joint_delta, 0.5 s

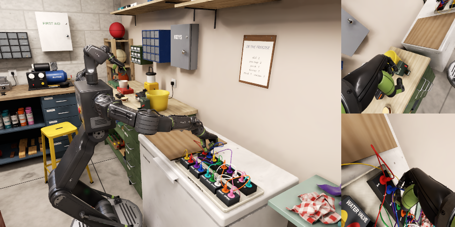R joints 100 77 -116 97 60 -39 13, 516 -476 74, 11 -35 -93, 96 29 0, 0, tips 17 36 105, 19 54 107, 7 44 73, -10 40 65, -21 39 58. L joints 115 93 -62 112 114 -101 0, 294 397 373, 0 2 -100, -87 49 1, 11, tips 18 -28 106, 17 -66 108, 6 -43 74, -10 -40 66, -21 -39 59. Torso joints 430. Base. Camera -190 -1291 686, 46 82 -34, 87 -49 0

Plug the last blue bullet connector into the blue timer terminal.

R465485490477478535524500t501504499i500495499m500499497r500501498l500500498 L499493500500497500505501t500500500i500500500m499500501r500500500l499500500 B500500500
